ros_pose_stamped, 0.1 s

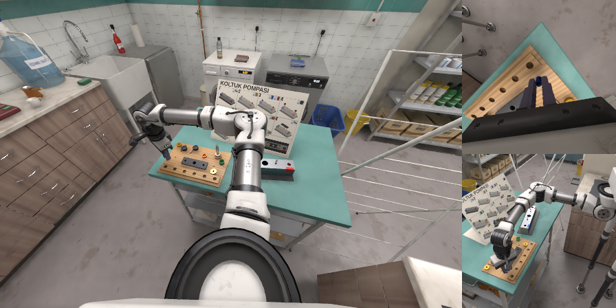R 695 303 936, 0 0 -100, 68 73 0, 13. Camera 248 2 1466, 66 1 -75, 2 -100 0
pose: {position: {x: 0.6954, y: 0.3028, z: 0.9362}, orientation: {x: -0.367, y: -0.930, z: -0.002, w: 0.000}}
gripper: {position: 0.0126}

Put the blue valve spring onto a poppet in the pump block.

pose: {position: {x: 0.6924, y: 0.2587, z: 0.9582}, orientation: {x: -0.363, y: -0.932, z: -0.002, w: 0.000}}
gripper: {position: 0.0001}
